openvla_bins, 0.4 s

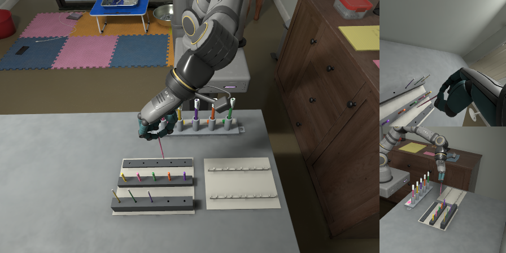R -68 23 489, -9 66 75, -92 23 -31, 0, tips 15 31 90, 16 44 92, 5 36 59. Base. Camera 602, -2 -62 -79

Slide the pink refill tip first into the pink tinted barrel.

122 64 146 128 115 108 0 128 128 128 128 128 128 128 128 128 128 128 128
